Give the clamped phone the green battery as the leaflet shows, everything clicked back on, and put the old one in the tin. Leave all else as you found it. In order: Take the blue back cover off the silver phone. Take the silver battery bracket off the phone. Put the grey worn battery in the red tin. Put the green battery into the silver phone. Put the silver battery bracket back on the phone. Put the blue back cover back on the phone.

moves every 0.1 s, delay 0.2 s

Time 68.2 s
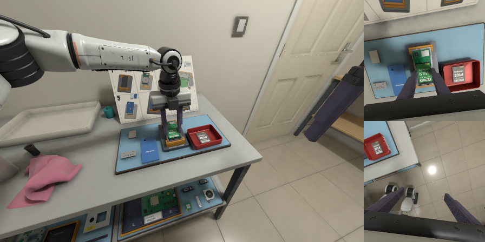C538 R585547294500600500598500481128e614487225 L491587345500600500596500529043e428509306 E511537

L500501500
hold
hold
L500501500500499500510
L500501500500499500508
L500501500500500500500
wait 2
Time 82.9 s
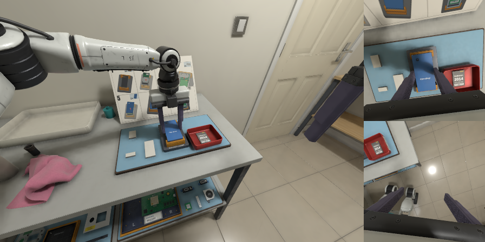C538 R585547294500600500598500481128e614487225 L490587348501600500596499529059e428510306 E511537

L500501500500501501510
L500501500500501501509
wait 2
L500496500
L500489500
L500477500
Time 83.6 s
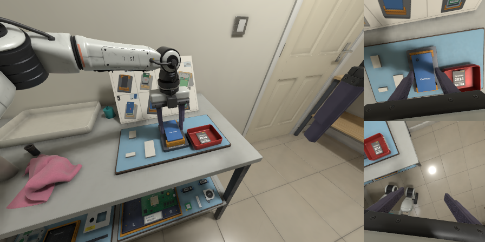C538 R585547294500600500598500481128e614487225 L490587348500600500596500528068e429510306 E511537

L500464499
L501456498500500500522e504481491
L502453496e506480490
L502459491e505483491
L503470486e502486492
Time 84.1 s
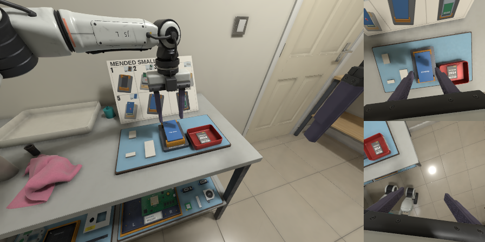C538 R585547294500600500598500481128e614487225 L490569348500600501596500528068e430504304 E511537

L505482483
L506493481
L504499485
hold
hold
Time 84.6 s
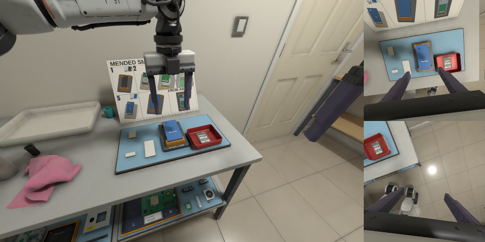C538 R585547294500600500598500481128e614487225 L493558340500600501596500528090e430497299 E511537

hold
hold
hold
hold
hold
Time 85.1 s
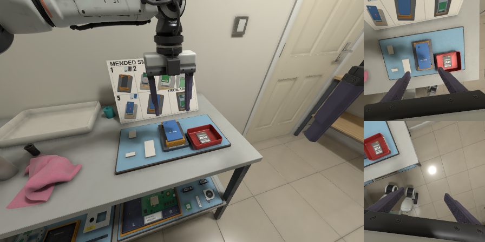C538 R585547294500600500598500481128e614487225 L493558339500600500596500528090e429497299 E511537

hold
hold
hold
hold
hold
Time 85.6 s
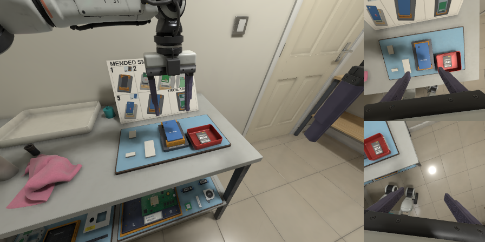C538 R585547294500600500598500481128e614487225 L493558339500600500596500528090e429497299 E511537

done
